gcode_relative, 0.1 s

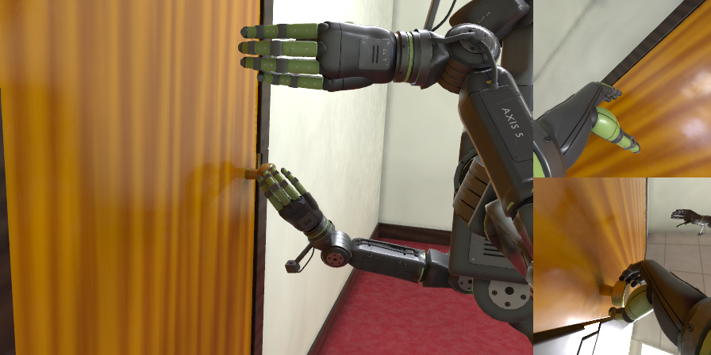R 499 -179 968, 70 -23 68, -1 95 32, 58, tips 15 10 124, 21 81 125, 4 83 125, -12 83 122, -27 69 109. L 310 430 1306, 96 -29 -4, -29 -95 -7, 96, tips 15 12 123, 21 -106 124, 4 -106 125, -13 -107 122, -28 -104 102. Camera 66 1283 1357, 28 -93 -24, -96 -29 3

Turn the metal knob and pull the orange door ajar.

T1 G91 G1 X0.0 Y0.0 Z0.0 A0.0 B0.0 C0.0 S51.4
T1 M100 (thumb) 0.0 1.3 0.0
T1 M100 (index) 0.1 4.6 1.0
T1 M100 (middle) 0.0 2.8 0.0
T1 M100 (ring) 0.0 -1.6 0.0
T1 M100 (little) 0.0 -1.1 0.0
T2 G91 G1 X0.0 Y0.4 Z-0.1
